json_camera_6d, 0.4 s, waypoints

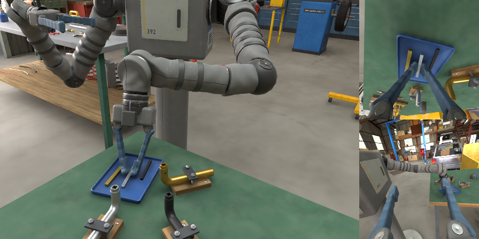R -330 -309 938, 90 26 -34, -42 38 -82, 124. L -124 126 732, -9 99 11, 98 11 -18, 6. Camera 1326, 2 -89 -45
{"right": {"position": [-0.330, -0.309, 0.938], "rotation": [0.088, -0.885, -0.457, -0.420, 0.383, -0.823], "gripper": 0.124}, "left": {"position": [-0.124, 0.126, 0.732], "rotation": [0.186, -0.092, 0.978, 0.979, 0.107, -0.176], "gripper": 0.006}}

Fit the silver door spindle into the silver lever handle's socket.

{"right": {"position": [-0.330, -0.309, 0.938], "rotation": [0.088, -0.885, -0.457, -0.420, 0.383, -0.822], "gripper": 0.124}, "left": {"position": [-0.122, 0.049, 0.681], "rotation": [0.528, 0.050, 0.848, 0.842, 0.094, -0.531], "gripper": 0.000}}
